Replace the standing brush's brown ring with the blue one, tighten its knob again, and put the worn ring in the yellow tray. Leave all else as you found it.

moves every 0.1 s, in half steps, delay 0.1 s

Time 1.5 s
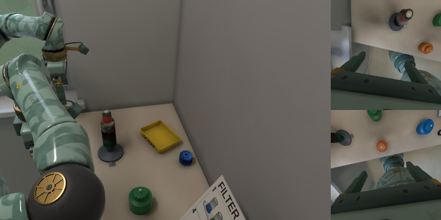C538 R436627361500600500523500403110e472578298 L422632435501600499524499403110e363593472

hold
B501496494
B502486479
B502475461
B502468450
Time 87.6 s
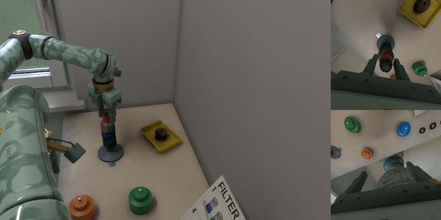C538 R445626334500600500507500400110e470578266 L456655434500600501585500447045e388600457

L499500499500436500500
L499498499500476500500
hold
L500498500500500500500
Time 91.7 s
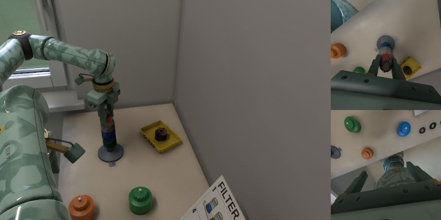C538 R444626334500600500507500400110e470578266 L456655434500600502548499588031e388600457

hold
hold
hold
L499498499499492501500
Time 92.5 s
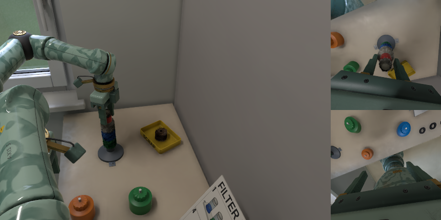C538 R445626334500600500507500400110e470578266 L456655434500600501520499598045e388600457

L500500500500390500500
L500498500500392500500
L499498499499392501500
L499498499500392503500
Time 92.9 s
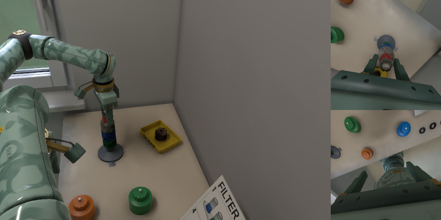C538 R445626334500600500507500400110e470578266 L456655434500600501444499583045e388600457

L500500500500392503500
L500500500500392500500
L499500501500392500500
L499498499501392501500
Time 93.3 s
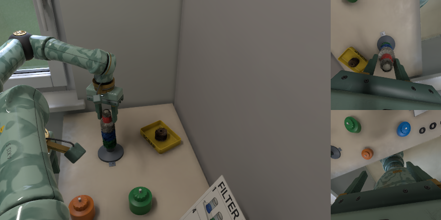C538 R445626334500600500507500400110e470578266 L456655434500600501402500519045e388600457

L499498499500390503500
L500500500499390501500
L500500500500390500500
L499498499501390501500
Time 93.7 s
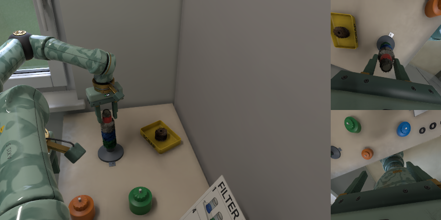C538 R445626334500600500507500400110e470578266 L456655434500600501417500444045e388600457

L499498499501392501500
L500500500500390500500
L500500500500390500500
L499498499499392501500
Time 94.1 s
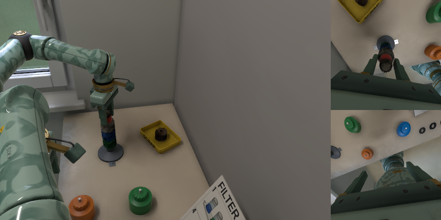C538 R445626334500600500507500400110e470578266 L456655434500600501483501401045e388600457

L499498499499390501500
L500500500500392500500
L500500500500392500500
L500498500500392500500
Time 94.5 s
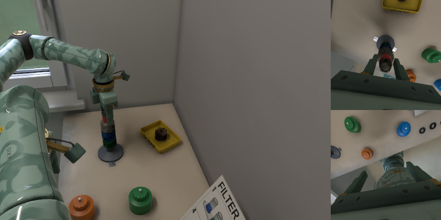C538 R445626334500600500507500400110e470578266 L456655434500600501558501418045e388600457

L499498499499392501500
L499498499499398501500
L500500500500434500500
L500500500
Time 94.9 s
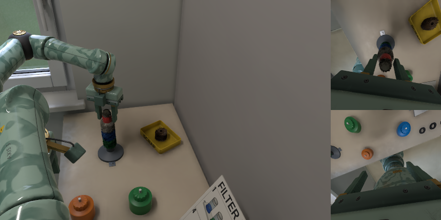C538 R445626334500600500507500400110e470578266 L456655434500600501596500474045e388600457

hold
hold
L499498499500500500460
L499498499500500500460
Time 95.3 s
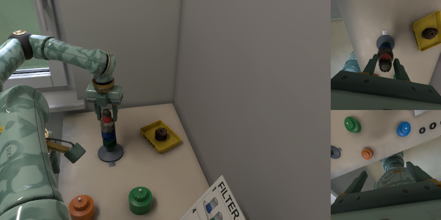C538 R445626334500600500507500400110e470578266 L456655434500600501600500493045e388600457

L500498500500500500467
hold
L501498499500524500500
L501498499500566500500
